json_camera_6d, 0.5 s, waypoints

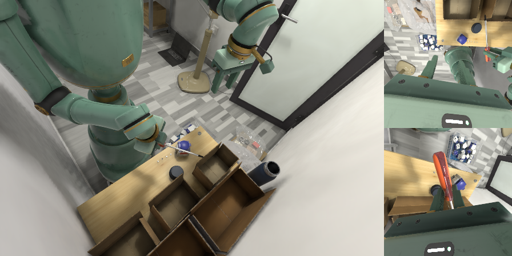R -117 51 606, 6 32 94, 32 -90 29, 21. L 94 -129 539, -20 54 82, -84 34 -42, 49. Base. Camera 1461, 20 -54 -82
{"right": {"position": [-0.117, 0.051, 0.606], "rotation": [-0.946, -0.282, 0.159, 0.318, -0.903, 0.289], "gripper": 0.021}, "left": {"position": [0.094, -0.129, 0.539], "rotation": [0.503, 0.774, -0.386, -0.842, 0.336, -0.423], "gripper": 0.049}, "base": [0.000, 0.000, 0.000]}

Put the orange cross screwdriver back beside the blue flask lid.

{"right": {"position": [-0.139, 0.073, 0.573], "rotation": [-0.996, -0.093, 0.010, 0.085, -0.862, 0.500], "gripper": 0.000}, "left": {"position": [0.094, -0.129, 0.539], "rotation": [0.503, 0.773, -0.386, -0.842, 0.336, -0.423], "gripper": 0.049}, "base": [0.000, 0.000, 0.000]}
